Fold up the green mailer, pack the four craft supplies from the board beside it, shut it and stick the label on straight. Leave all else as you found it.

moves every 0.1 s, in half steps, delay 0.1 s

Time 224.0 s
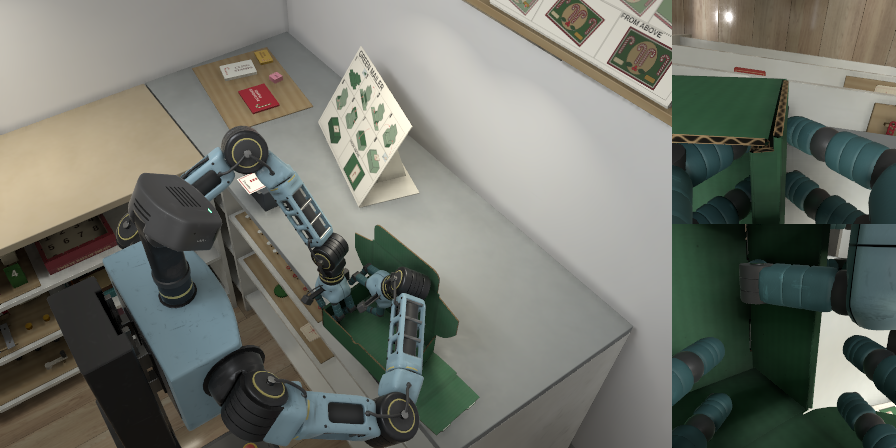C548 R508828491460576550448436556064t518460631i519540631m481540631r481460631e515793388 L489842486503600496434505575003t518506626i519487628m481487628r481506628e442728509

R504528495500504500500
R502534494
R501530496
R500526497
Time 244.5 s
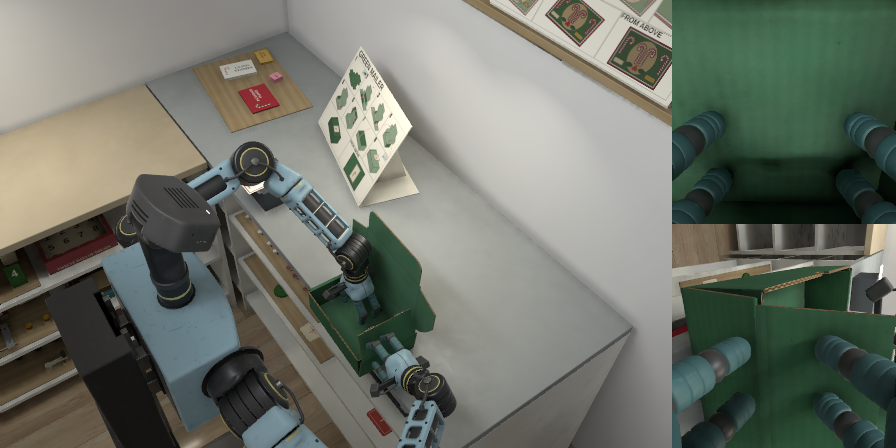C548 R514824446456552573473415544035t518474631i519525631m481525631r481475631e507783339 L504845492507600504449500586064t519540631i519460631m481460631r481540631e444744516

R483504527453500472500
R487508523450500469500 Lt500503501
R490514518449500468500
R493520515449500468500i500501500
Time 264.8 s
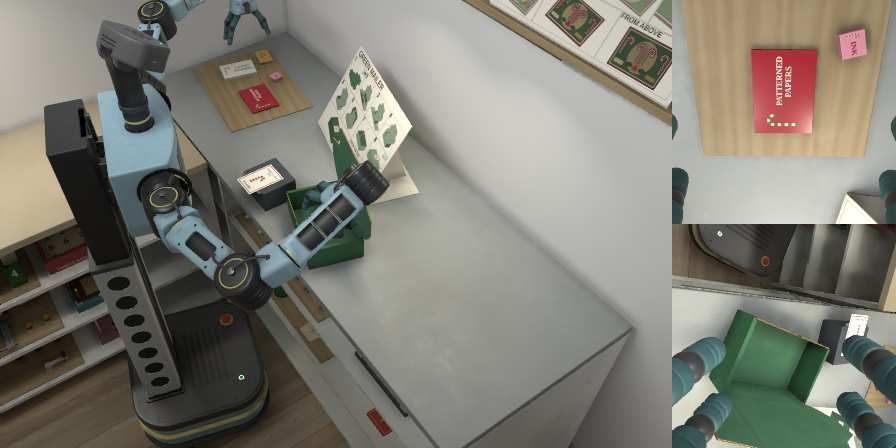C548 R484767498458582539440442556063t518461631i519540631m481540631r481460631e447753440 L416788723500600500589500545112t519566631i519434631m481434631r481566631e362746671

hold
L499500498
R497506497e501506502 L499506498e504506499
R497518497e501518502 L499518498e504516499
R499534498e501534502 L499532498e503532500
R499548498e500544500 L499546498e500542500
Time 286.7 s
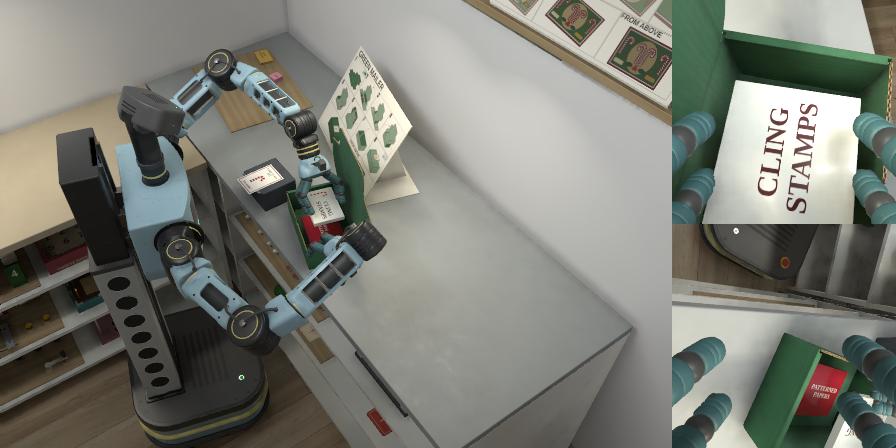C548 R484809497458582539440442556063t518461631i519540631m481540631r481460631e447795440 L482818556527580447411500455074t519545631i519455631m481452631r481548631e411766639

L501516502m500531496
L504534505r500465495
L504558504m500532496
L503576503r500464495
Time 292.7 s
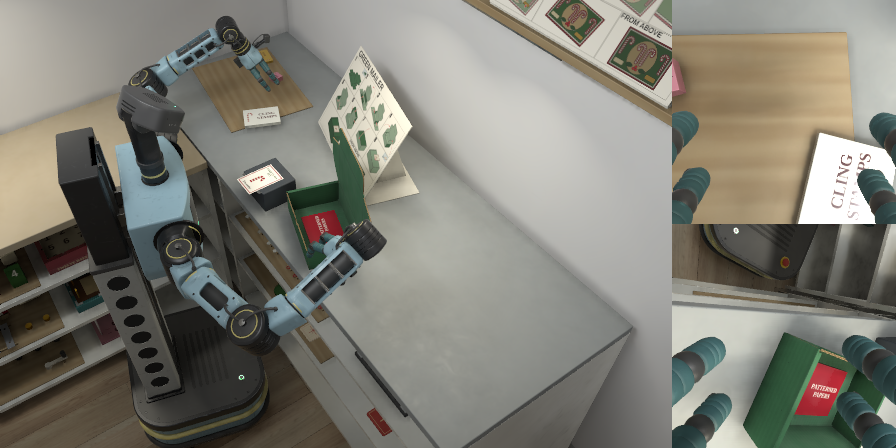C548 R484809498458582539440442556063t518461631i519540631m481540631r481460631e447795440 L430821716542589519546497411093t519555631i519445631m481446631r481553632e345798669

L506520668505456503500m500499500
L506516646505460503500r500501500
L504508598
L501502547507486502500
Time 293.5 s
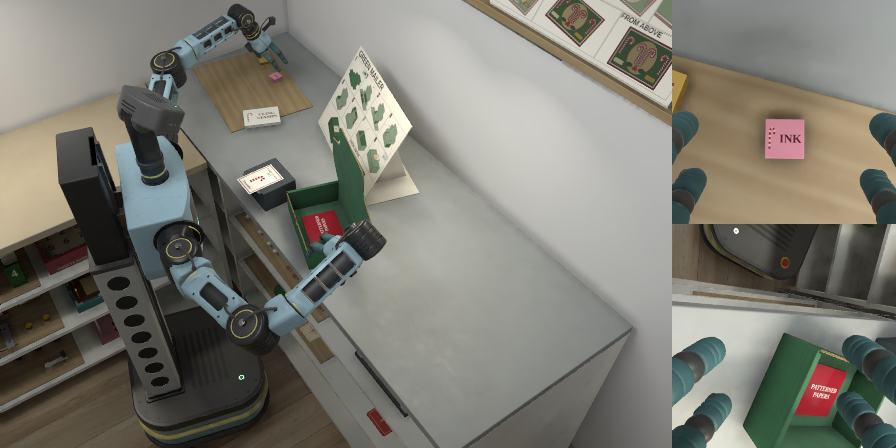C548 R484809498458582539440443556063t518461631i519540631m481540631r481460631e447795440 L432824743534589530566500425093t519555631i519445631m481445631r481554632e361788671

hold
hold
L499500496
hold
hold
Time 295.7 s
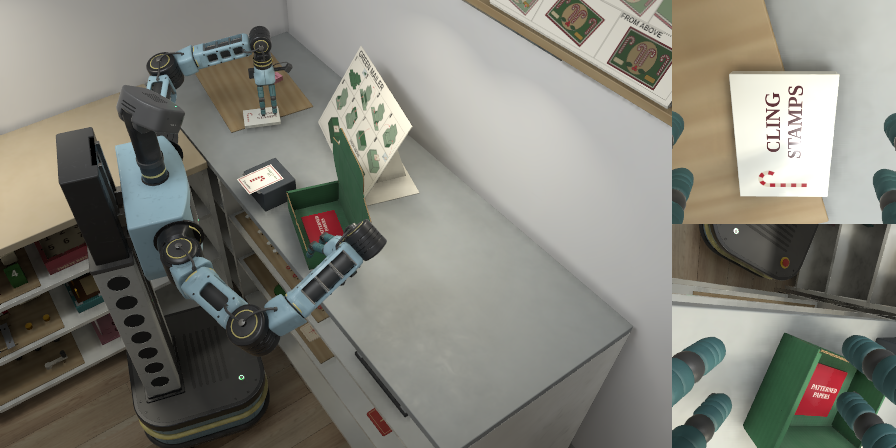C548 R484809498458582539440442556063t518461631i519540631m481540631r481460631e447795440 L432829689500600500517501401109t519563631i519437631m481437631r481563631e358789671

L461566492
L465564494
L478556496
L489546496
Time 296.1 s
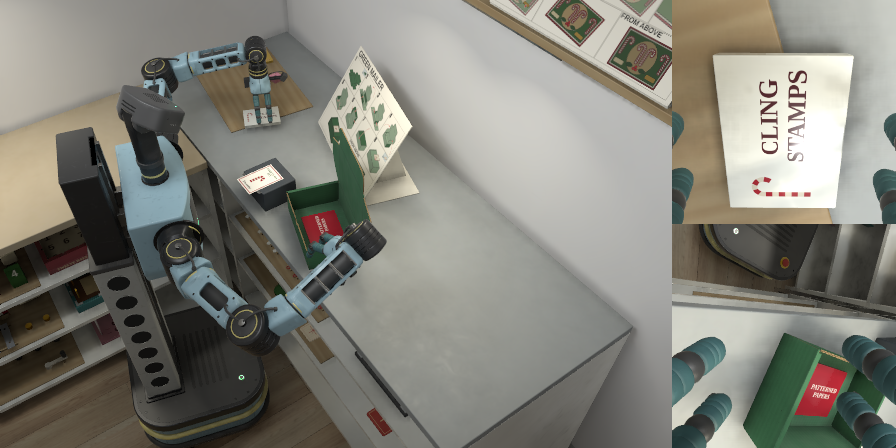C548 R484809498458582539440442556063t518461631i519540631m481540631r481460631e447795440 L426839688500600501517501401109t519563631i519437631m481437631r481563631e352795671

L496528498
hold
hold
hold
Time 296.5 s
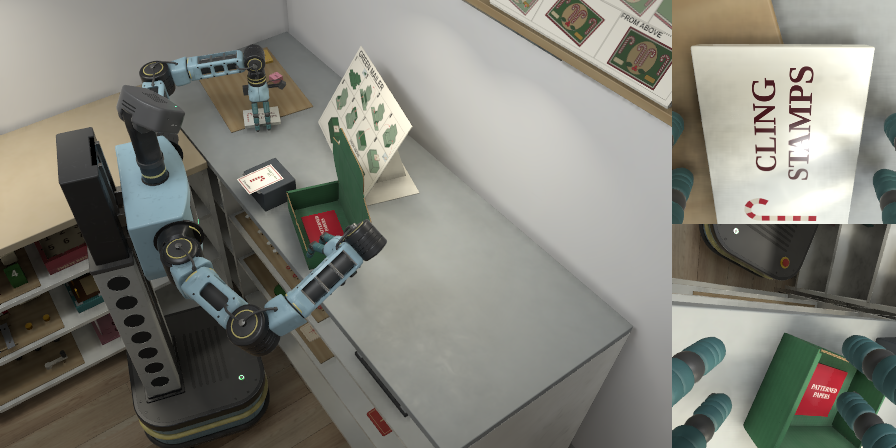C548 R484809498458582539440442556063t518461631i519540631m481540631r481460631e447795440 L425844688500600500517500401109t519563631i519437631m481437631r481563631e351796671

Lt500495500i500505500m500505500r500496500
hold
Li500505500m500505500
Lt500496500i500505500m500504500r500496500
L499500498t500495500i500505500m500505500
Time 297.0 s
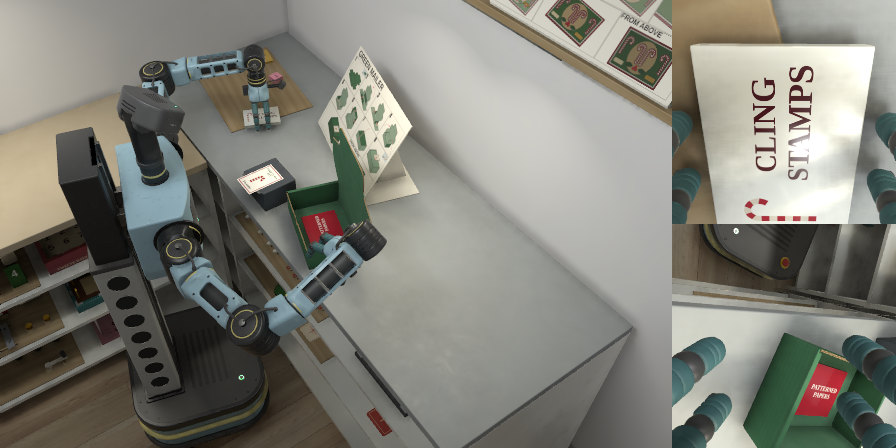C548 R484809498458582539440442556063t518461631i519540631m481540631r481460631e447795440 L425844688500600500517500401098t519557631i519443631m481443631r481558632e351796671

Li500505500r500496500
Lt500496500i500505500m500504500
Lt500496500i500505500m500504500r500497500
Lt500495500i500505500m500504500r500497499
Lt500495500i500505500m500504500r500497499
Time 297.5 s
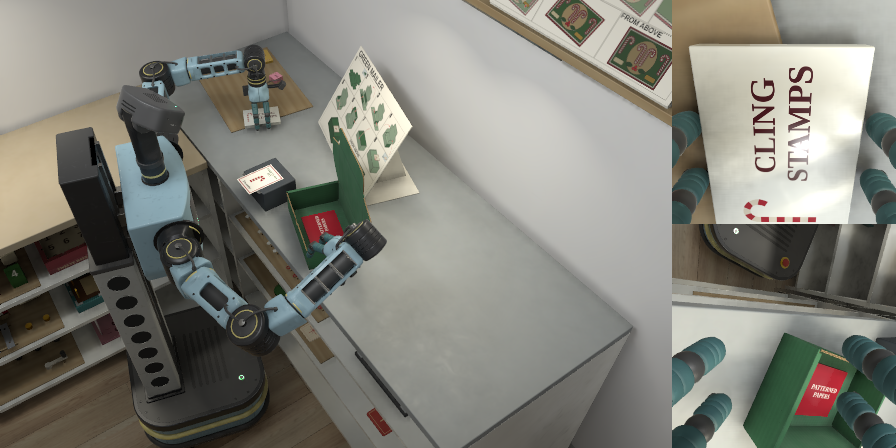C548 R484809498458582539440442556063t518461631i519540631m481540631r481460631e447795440 L425844688500600500517500401086t519551631i519449631m481448631r481554632e351796671

Lt500495500i500505500m500504500r500497500
Lt500501500i500499500m500505500r500495500
Lm500499500r500495500
Lm500499500
Lt500496500i500506500m500505500r500496500
Lt500490501i500515501m500515501r500488501
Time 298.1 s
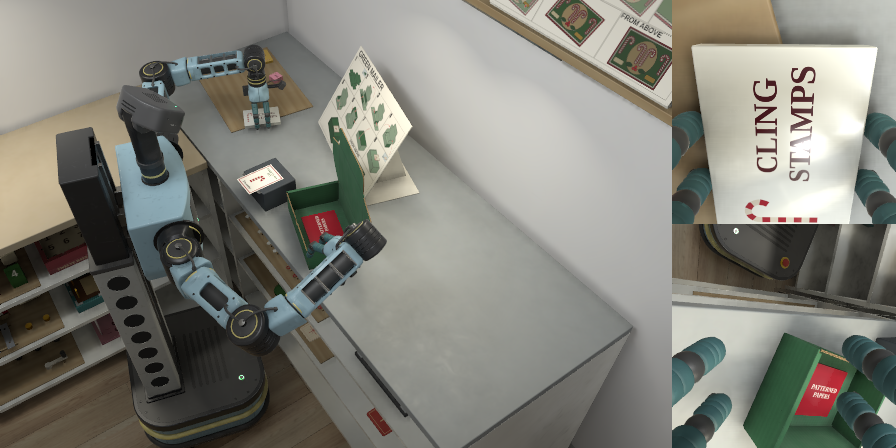C548 R484809498458582539440442556063t518461631i519540631m481540631r481460631e447795440 L425844688500600500517500401083t519549631i519450631m481450631r481549631e351796671

Lt500485500i500523500m500523500r500480500
Lt500485500i500523500m500523500r500478500
L499494498i500522499m500522499
L499480498
L499458498
L500426494500504500500
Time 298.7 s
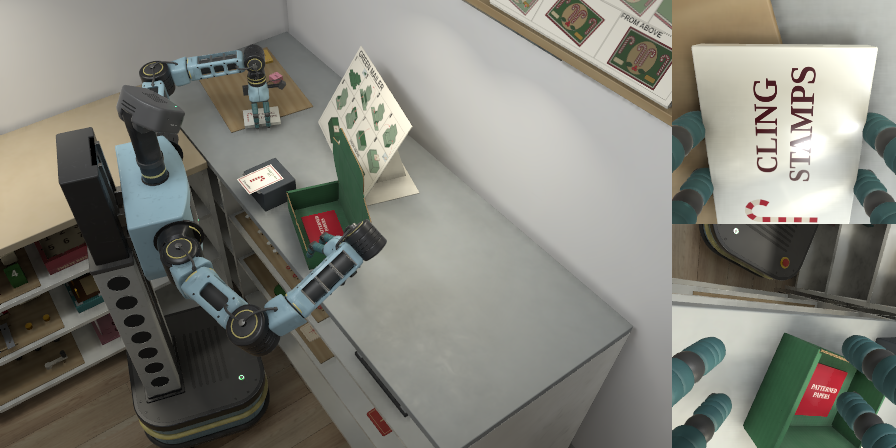C548 R484809498458582539440442556063t518461631i519540631m481540631r481460631e447795440 L425843688500600500517500401079t519548631i519452631m481452631r481548631e351795671

L502400485500510500500
L508388464500530500500
L512390441500552500500e523462499
L516416422500574500500e524458497
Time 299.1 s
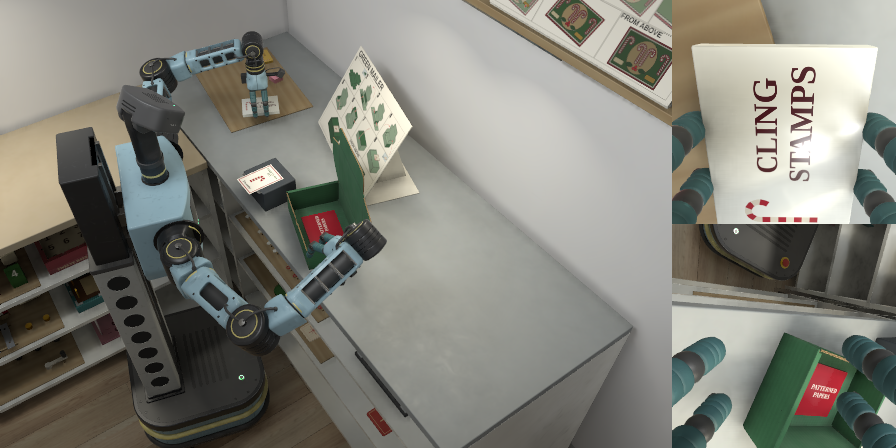C548 R484809498458582539440442556063t518461631i519540631m481540631r481460631e447795440 L426827685500600500508500400079t519548631i519452631m481452631r481548631e354791671

L520444411500584500500e524464497
L529468397498588501500e531464496
L541480384498588501500
L558488369498582501500
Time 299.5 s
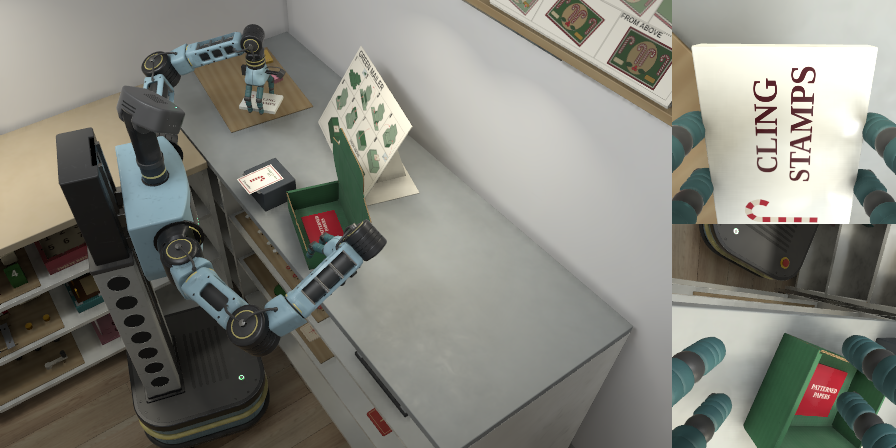C548 R484809498458582539440442556063t518461631i519540631m481540631r481460631e447795440 L430818670500600501461501408079t519548631i519452631m481452631r481548631e358785670

L570494358498574501500
L580498355498562501500
L584500354497554500500e606440466
L587502354497548500500e610444456
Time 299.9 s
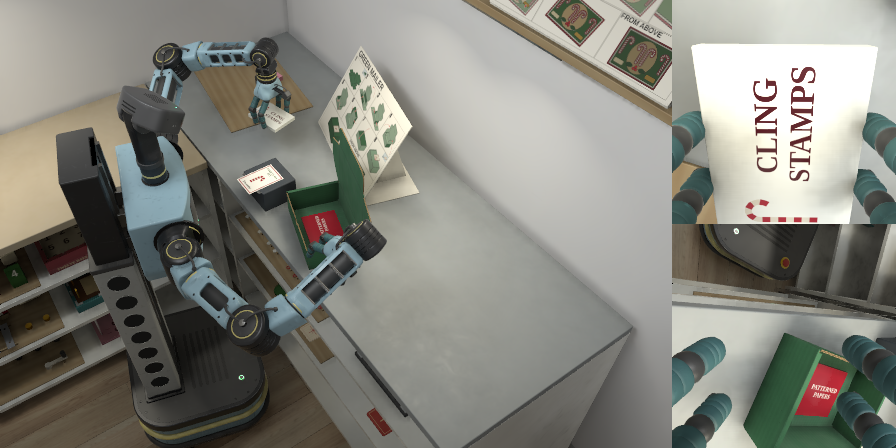C548 R484809497458582539440443556063t518461631i519540631m481540631r481460631e447795440 L442816647499600502427500431079t519548631i519452631m481452631r481548631e373776667

L586504352497544497500e614450445
L582504351497540497500e615460436
L576506348497534497500e612468428
L569508346496526498500e610476419
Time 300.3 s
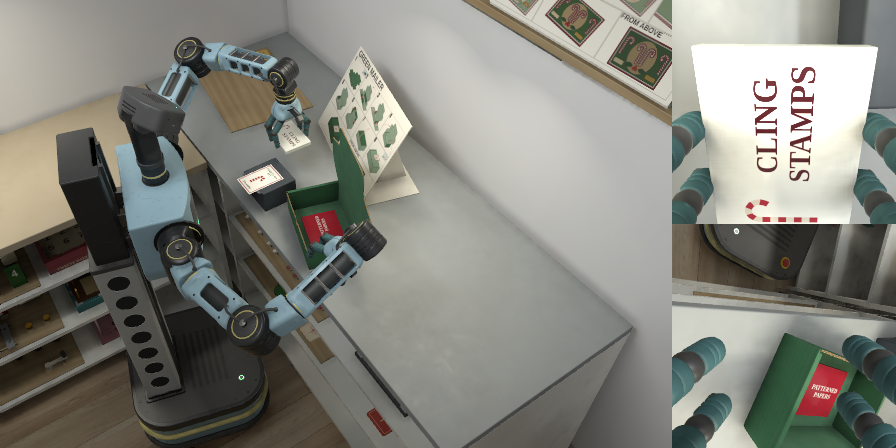C548 R484809497458582539440443556063t518461631i519540631m481540631r481460631e447795440 L457817622499600502412500452079t519548631i519452631m481452631r481548631e393768656

L562510344499520498500e605482410
L557510341499516498500e598488400
L554510338497514497500e593494391
L551510337497512497500e585502382
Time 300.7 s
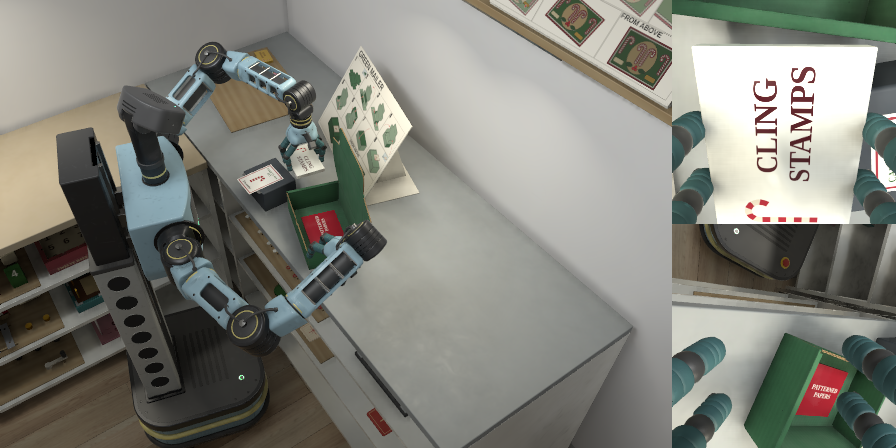C548 R484809497458582539440443556063t518461631i519540631m481540631r481460631e447795440 L468818596499600502407500463079t519548631i519452631m481452631r481548631e410765640

L553510339497512497500e577510373
L551510340497512497500e570518361
L549510347497510497500e557526359
L531508390497508497500e536520396
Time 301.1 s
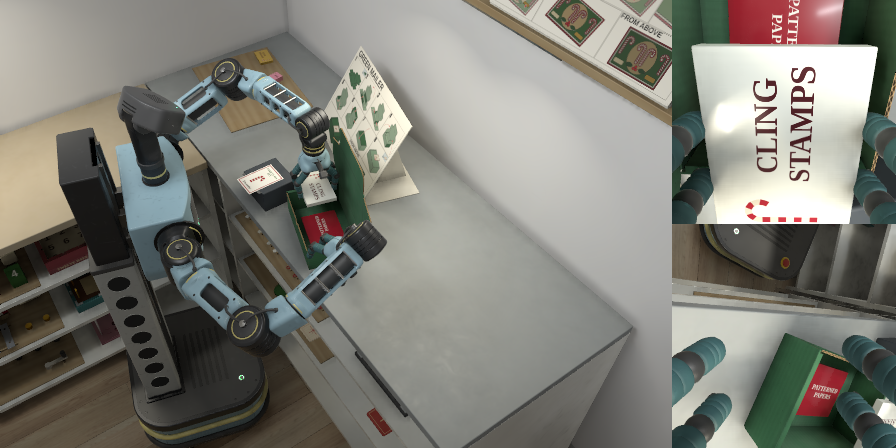C548 R484809497458582539440442556063t518461631i519540631m481540631r481460631e447795440 L477820570499600501405499469079t519548631i519452631m481452631r481548631e422767617

L515506441
hold
hold
hold
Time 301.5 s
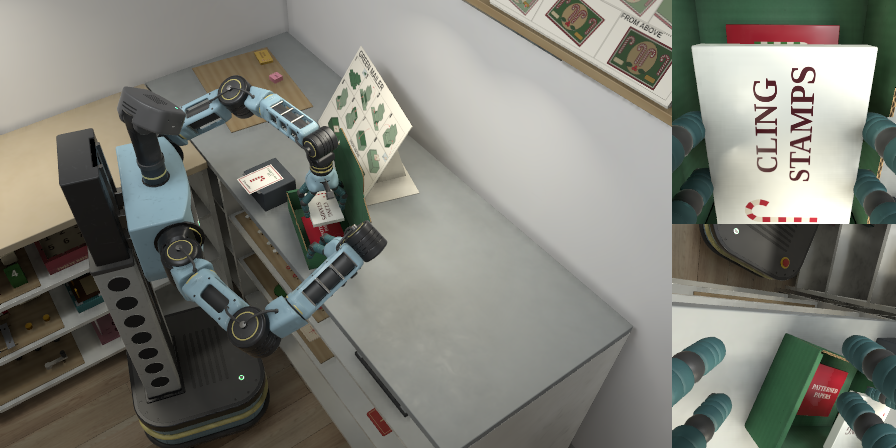C548 R484809497458582539440442556063t518461631i519540631m481540631r481460631e447795440 L480821559500600501404500472079t519548631i519452631m481452631r481548631e424768611

hold
L500518500
L500540503
L501564504
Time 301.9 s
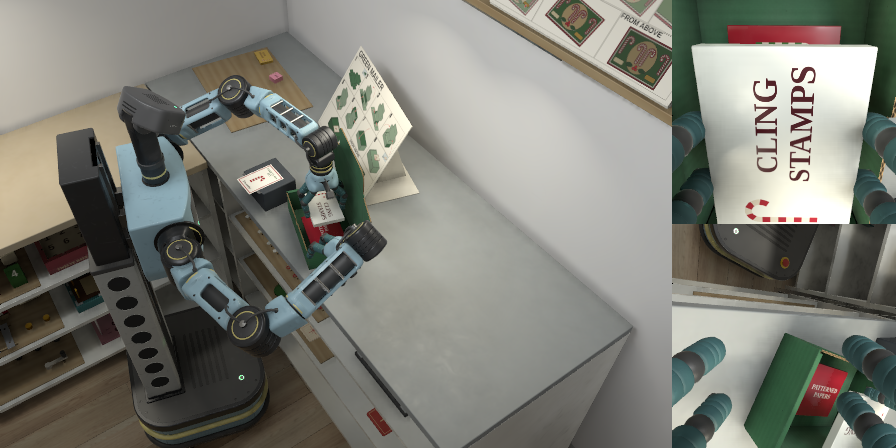C548 R484809497458582539440442556063t518461631i519540631m481540631r481460631e447795440 L481822559500600501404500472079t519548631i519452631m481452631r481548631e424769611

L498578504
L497580503
L496574501
L496558501
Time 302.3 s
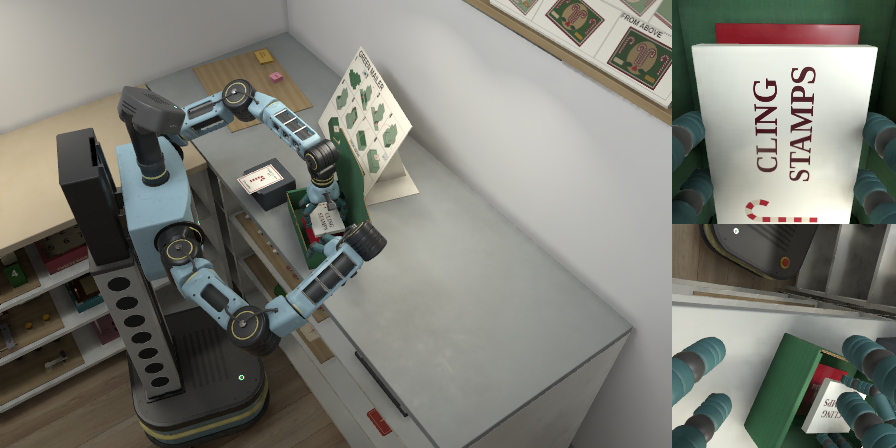C548 R484809497458582539440442556063t518461631i519540631m481540631r481460631e447795440 L481835559500600501404500472079t519548631i519452631m481452631r481548631e426775613

L498544501
L498526501
hold
hold
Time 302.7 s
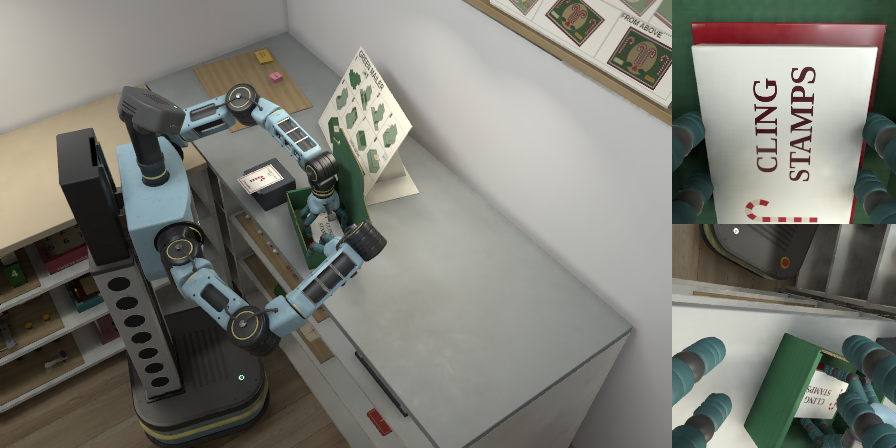C548 R484809497458582539440442556063t518461631i519540631m481540631r481460631e447795440 L481843559500600500404500471079t519548631i519452631m481452631r481548631e427777613

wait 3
L497498503
L495498504
hold
hold
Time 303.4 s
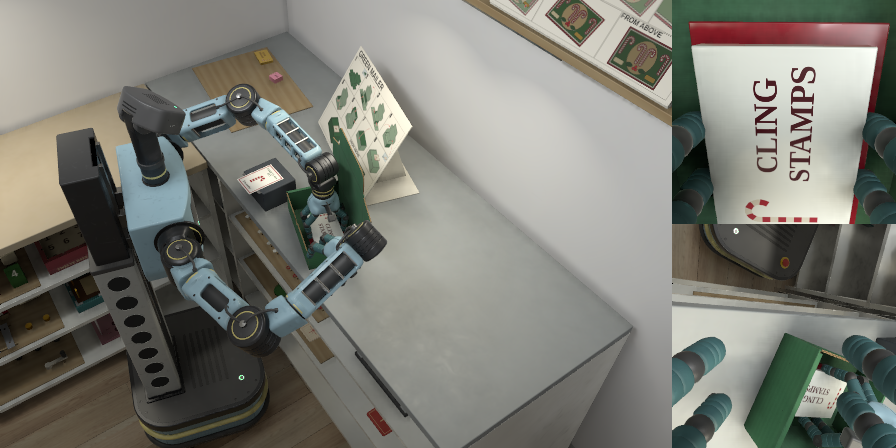C548 R484809497458582539440442556063t518461631i519540631m481540631r481460631e447795440 L481843559500600500404500472079t519548631i519452631m481452631r481548631e427777614

hold
Lt500489500i500517500m500517500r500484500
Lt500496500i500506500m500506500r500495500
Lt500501500i500499500m500499500r500501500
Lt500503500i500497500m500497500r500503500
Lt500505500i500495500m500495500r500505500
Lt500511500i500490500m500490500r500511500
Lt500509500i500492500m500492500r500509500
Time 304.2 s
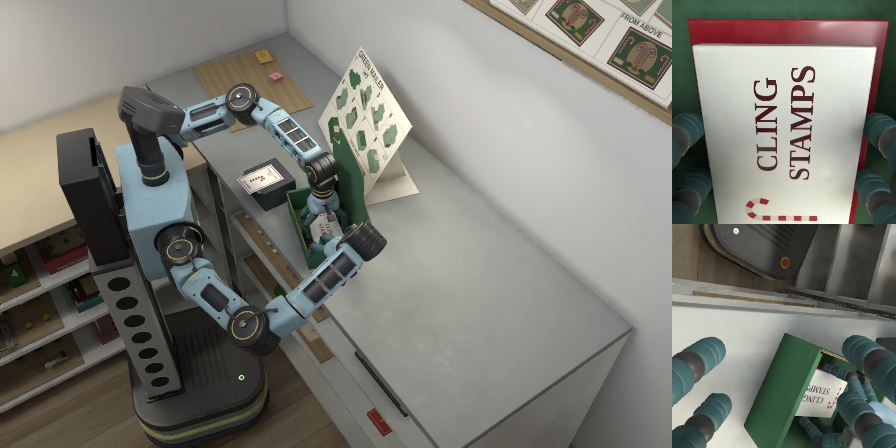C548 R484809497458582539440442556063t518461631i519540631m481540631r481460631e447795440 L481843560500600500404500472087t519552631i519448631m481448631r481552631e427777614

Lt500505500r500506500
Lr500501500
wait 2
L498498501
L498496501
L497494500
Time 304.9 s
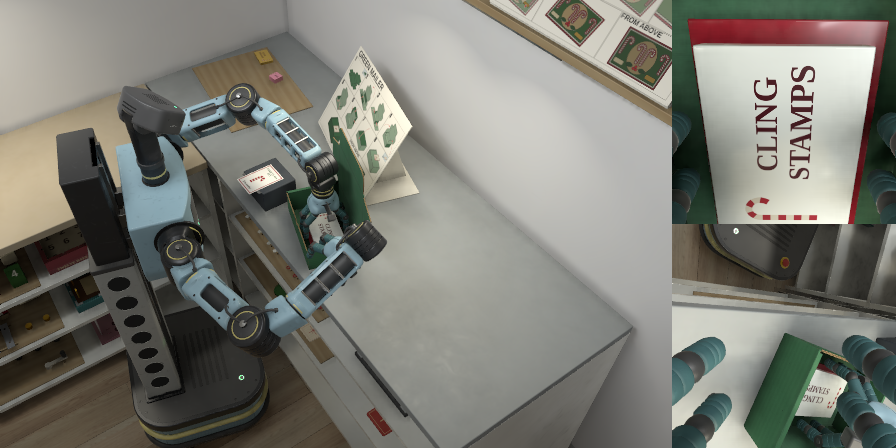C548 R484809497458582539440442556063t518461631i519540631m481540631r481460631e447795440 L481843560500600500404500472101t519559631i519441631m481441631r481559631e427777614

L497492500
L497480500
L498464501
L497436503
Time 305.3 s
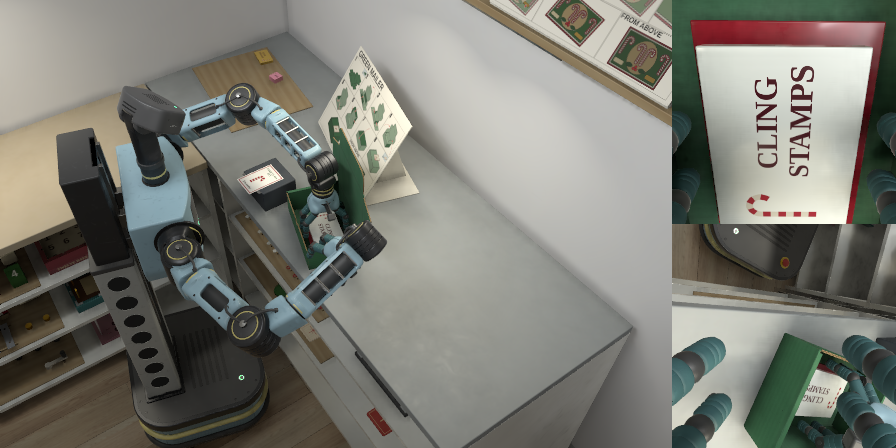C548 R484809497458582539440442556063t518461631i519540631m481540631r481460631e447795440 L481841559500600500404500472101t519559631i519441631m481441631r481559631e427776613

L497412503
L496388501e485458483
L497380500e483456475
L497408500
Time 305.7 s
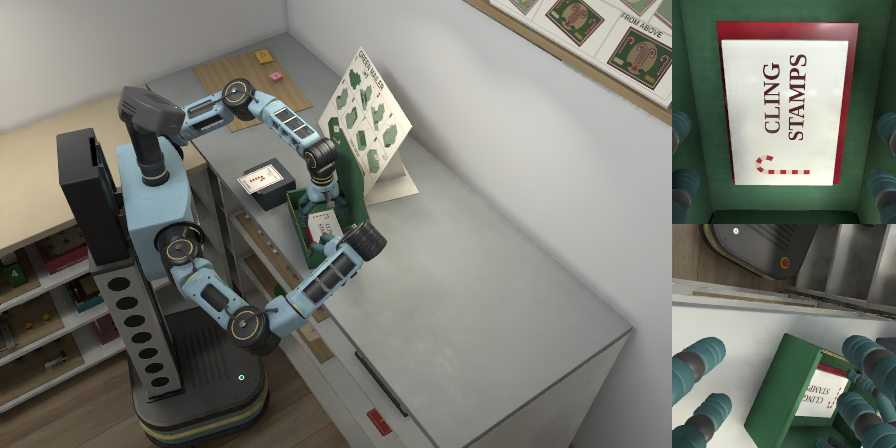C548 R484809497458582539440442556063t518461631i519540631m481540631r481460631e447795440 L481826560500600500404500471101t519559631i519441631m481441631r481559631e424769612

hold
hold
hold
hold
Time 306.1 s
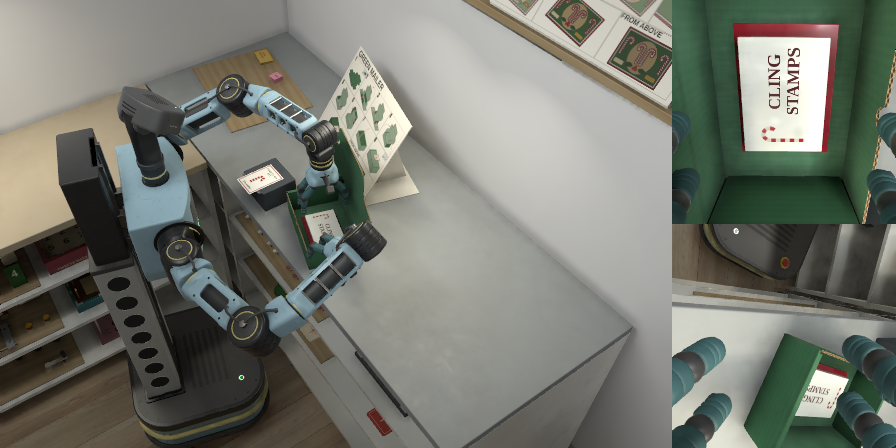C548 R484809497458582539440442556063t518461631i519540631m481540631r481460631e447795440 L481817559500600500404500472101t519559631i519441631m481441631r481559631e423767610

hold
L480496553500490497500t500488500i500512500m500512500r500488500
L461494604499480496500
L447492648496472493500t500488500i500512500m500511500r500489500
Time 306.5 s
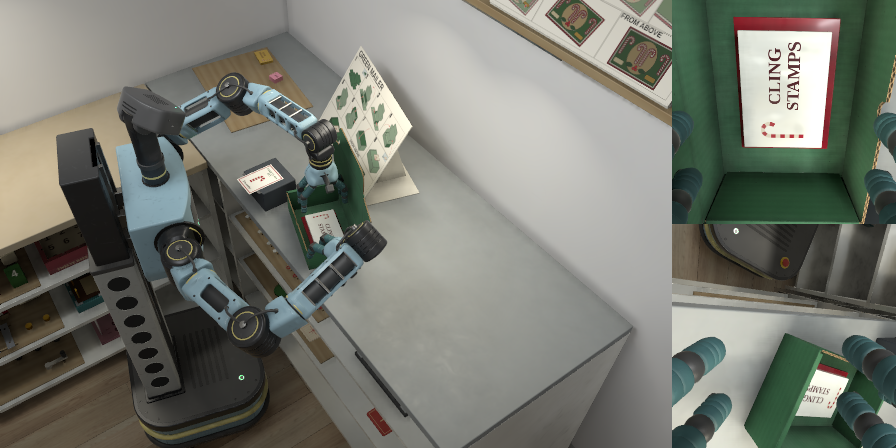C548 R484809497458582540440442556063t518461631i519540631m481540631r481460631e447795440 L479817566501600501405501467086t519550631i519448631m481448631r481551631e421766618

L440490659496470493500t500489500i500511500m500511500r500489500e423480645
L440492659498470494500t500499500i500501500m500501500r500499500e412488633
L441492656499470493500t500493500i500512500m500512500r500488500e406496620
L441492656499470493500t500496500i500504500m500504500r500496500e398508611
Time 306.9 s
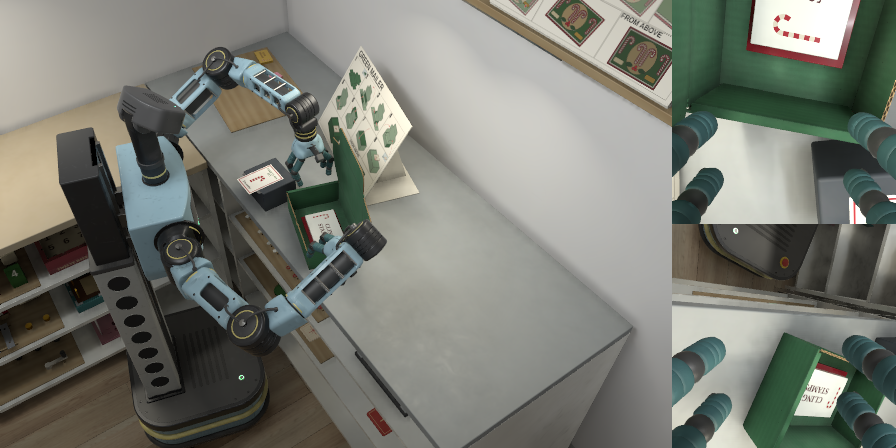C548 R484809497458582540440442556063t518461631i519540631m481540631r481460631e447795440 L470816592507600499413505452072t519543631i519456631m481456631r481544631e407763642

L438492656499468493500e393518602
L433494657498462491500t500496499i500506499m500505499r500495499e385528593
L427496653498456491500t500487498i500520497m500520497r500480497e377536584
L418498649496448490500t500495499i500507499m500507499r500493499e369548575
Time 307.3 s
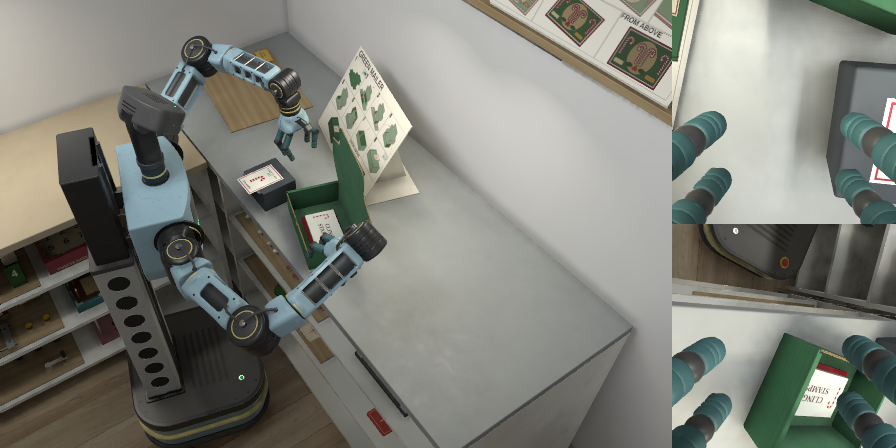C548 R484809497458582540440442556063t518461631i519540631m481540631r481460631e447795440 L459815618513599499425509435054t519536631i519465631m481464631r481535631e387767659

L413498646497442487500t500502500i500497500m500497500r500503500e366558562
L409498642497436484500t500507501
L408500640497434484500
L410500640497434484500
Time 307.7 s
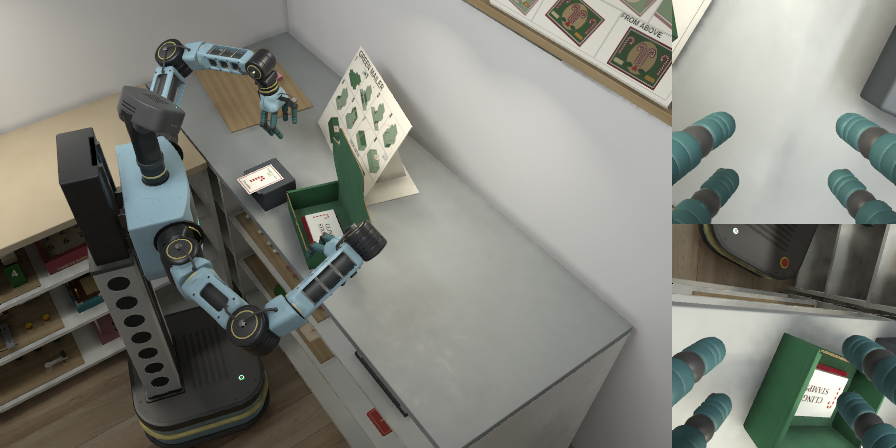C548 R484809497458582540440442556063t518461631i519540631m481540631r481460631e447795440 L445814642522597502453513413057t519537631i519464631m481463631r481537631e364779669

L413502643495434486500m500499500
L424504647497436484500
L437508652497436484500
L455512657498440486500
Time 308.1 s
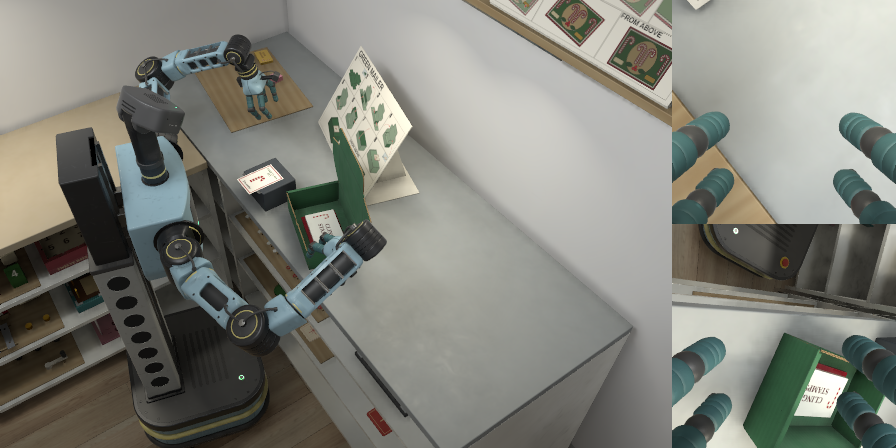C548 R484809497458582539440442556063t518461631i519540631m481540631r481460631e447795440 L433815666530595508489512401059t519538631i519462631m481462631r481538631e347795670

L470516662497442487500
L485518665498446489500
L495518664499448487500
L501520664499450487500
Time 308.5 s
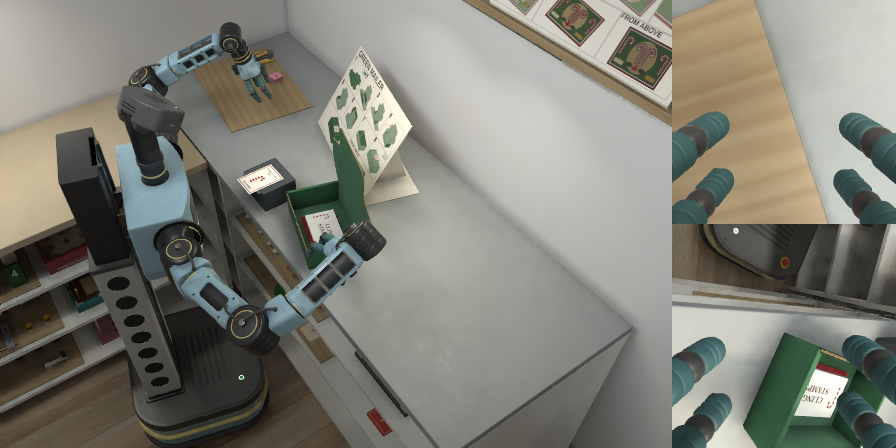C548 R484809498458582539440442556063t518461631i519540631m481540631r481460631e447795440 L429818694533593515521508403059t519538631i519462631m481462631r481538631e344799669

L504520665499450487500
L504522665499450487500
L505520663501450486500e551460506
L505520663501452486500e568452507
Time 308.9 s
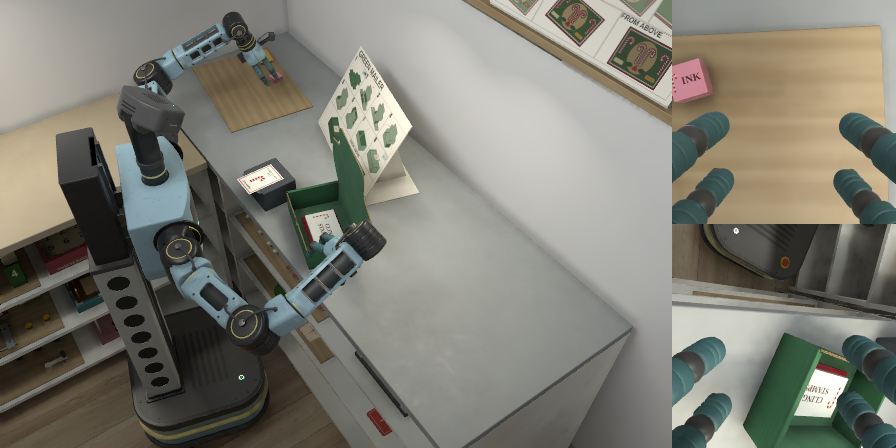C548 R484809498458582539440442556063t518461631i519540631m481540631r481460631e447795440 L431822721534591522547503412059t519538631i519462631m481462631r481538631e350794670

L504516656502454487500e582448502
L501510613505466490500
hold
L499498520
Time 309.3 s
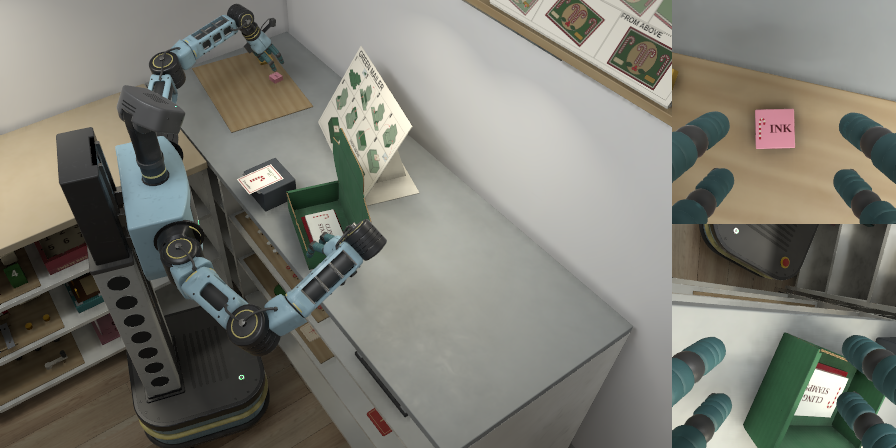C548 R484809498458582539440443556063t518461631i519540631m481540631r481460631e447795440 L432824742534590528565500424059t519538631i519462631m481462631r481538631e361788671

hold
hold
hold
hold
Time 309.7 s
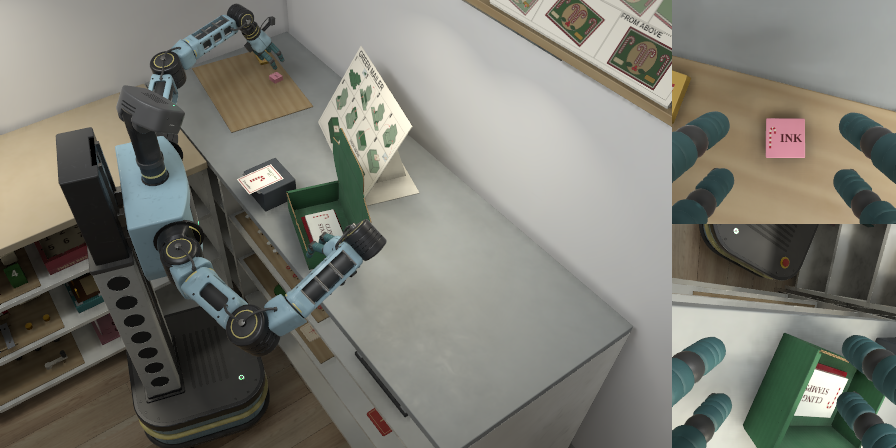C548 R484809498458582539440442556063t518461631i519540631m481540631r481460631e447795440 L431824743534589530565501424059t519538631i519462631m481462631r481538631e361788671

hold
L499498496
hold
hold
hold
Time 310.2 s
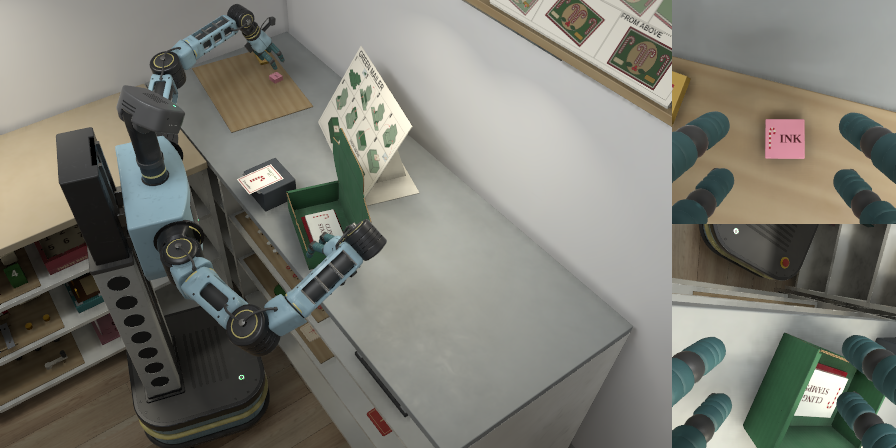C548 R484809498458582539440442556063t518461631i519540631m481540631r481460631e447795440 L432824742534589530565501424059t519538631i519462631m481462631r481538631e361788671

L509530508
L519560518
L524580521
L519576518500498500500
